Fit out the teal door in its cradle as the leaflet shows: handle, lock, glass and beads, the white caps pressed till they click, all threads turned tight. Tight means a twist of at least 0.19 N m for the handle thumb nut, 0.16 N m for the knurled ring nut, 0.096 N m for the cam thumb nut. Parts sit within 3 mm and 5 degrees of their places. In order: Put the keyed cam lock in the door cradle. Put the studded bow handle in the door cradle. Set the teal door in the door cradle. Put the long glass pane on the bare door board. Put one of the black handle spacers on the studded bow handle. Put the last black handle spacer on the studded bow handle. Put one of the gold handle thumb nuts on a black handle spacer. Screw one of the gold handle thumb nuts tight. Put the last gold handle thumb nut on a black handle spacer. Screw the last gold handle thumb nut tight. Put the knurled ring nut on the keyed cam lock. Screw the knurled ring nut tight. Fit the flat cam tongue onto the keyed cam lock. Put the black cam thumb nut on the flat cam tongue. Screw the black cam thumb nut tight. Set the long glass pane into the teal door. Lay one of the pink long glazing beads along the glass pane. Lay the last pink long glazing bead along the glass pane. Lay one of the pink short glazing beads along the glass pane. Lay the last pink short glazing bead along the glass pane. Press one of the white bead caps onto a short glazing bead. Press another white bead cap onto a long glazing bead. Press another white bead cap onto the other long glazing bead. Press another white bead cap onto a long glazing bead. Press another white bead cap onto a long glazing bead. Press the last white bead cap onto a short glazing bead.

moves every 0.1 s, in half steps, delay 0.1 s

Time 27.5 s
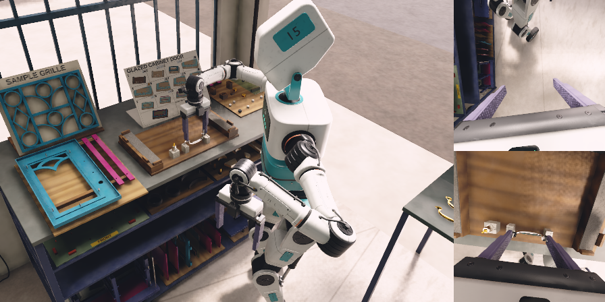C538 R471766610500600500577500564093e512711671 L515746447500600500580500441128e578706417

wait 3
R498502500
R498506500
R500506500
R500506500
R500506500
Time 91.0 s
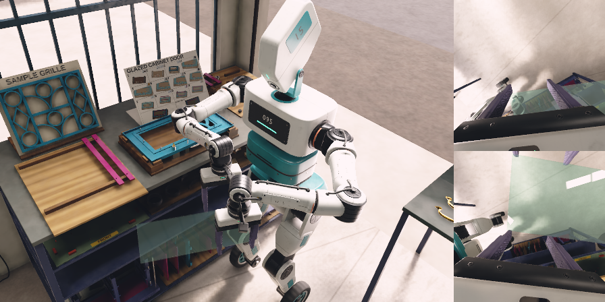C538 R501755487502600498404502474095e464707552 L513754442500600503404501474095e588695437

B509500500
B509500500
B509500500
B510500500
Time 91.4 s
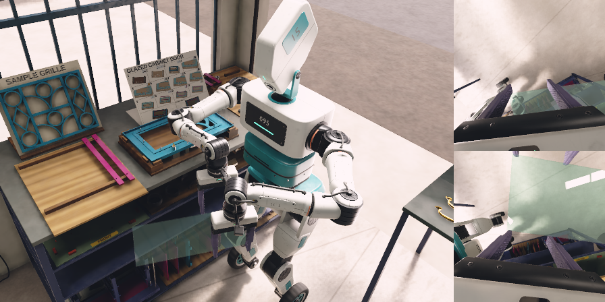C538 R498755484502600498404502474095e461707549 L510754439500600503404501474095e585695434

B510500500
B510500501
B510500501
B511500500
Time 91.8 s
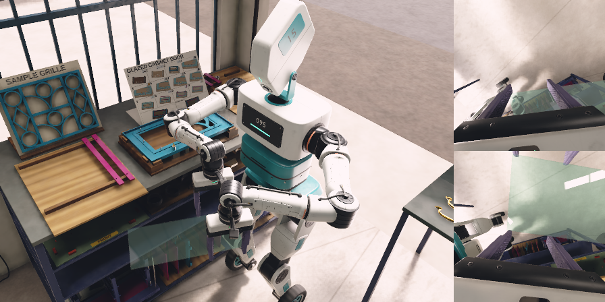C538 R494756481502600498404502473095e458707546 L507754436500600503404501474095e582695432

B511500499
B511500500
B511500500
B511500500
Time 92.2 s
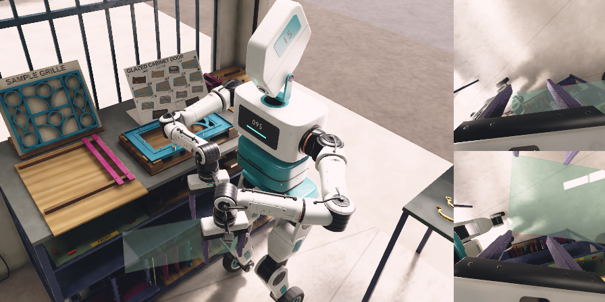C538 R491756478502600498404502473095e454707543 L503754433501600503404501474095e578695429

B511500500
B511500500
B511500500
B510500500
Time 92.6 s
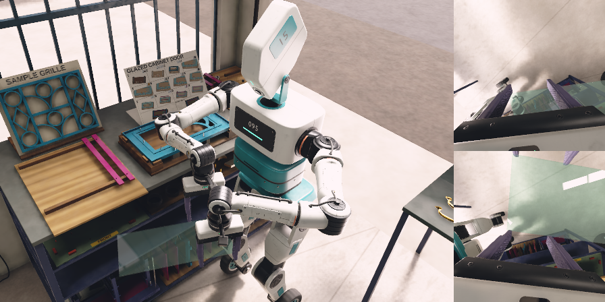C538 R487755475502600498404502473095e450707540 L500754430500600503404501474095e574695425

B510500500
B510500500
B510500500
B510500500
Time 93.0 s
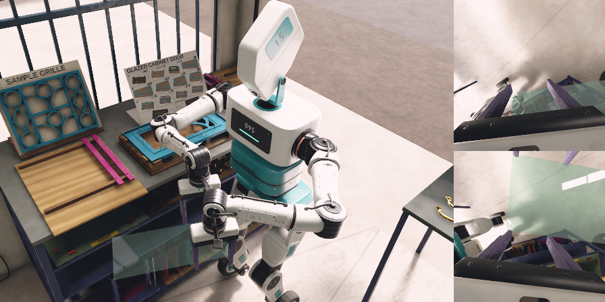C538 R484755472502600498404502473095e447707537 L496754427500600503404501474095e571695422

B510500500
B509500500
B508500500
B508500500
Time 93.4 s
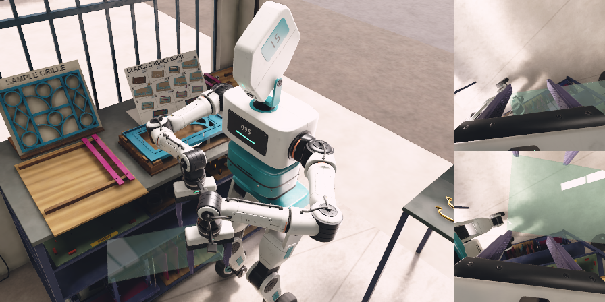C538 R481756469502600498404502473095e444707534 L493754424501600503404501474095e568695420

B508500500
B507500500
B507500500
B506500500
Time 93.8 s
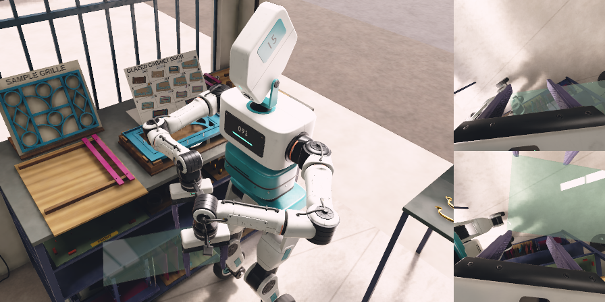C538 R478756467502600498404502473095e441707532 L491754422501600503404501474095e565695417

B506500500
B505500500
B505500500
B504500500
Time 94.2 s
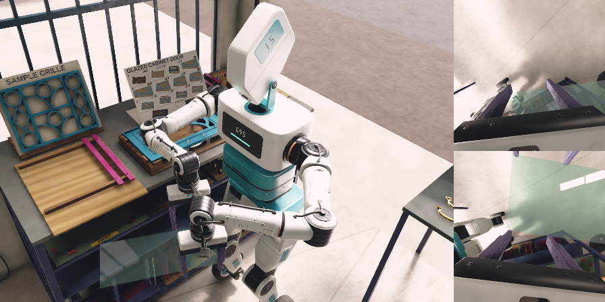C538 R476756465502600498404502473095e439707530 L489754420500600503404501474095e563695416

B503500500
B502500500
B502500500
hold
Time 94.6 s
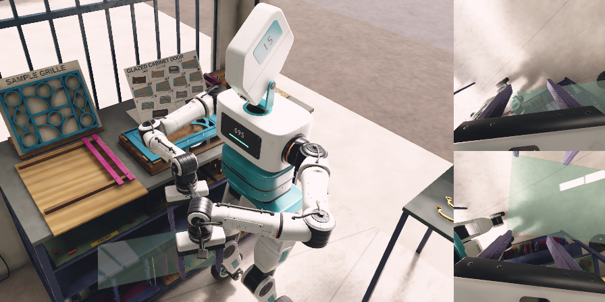C538 R475755465502600498404502473095e438707529 L488754420500600503404501474095e562695415

B501500500
B503500500
B512500500
B527500500
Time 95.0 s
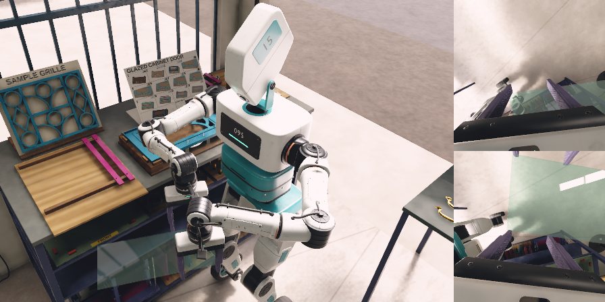C538 R475755464502600498404502473095e438707529 L487754419500600503404501474095e562695414

B542500500
B550500500
B550500500
B543500501
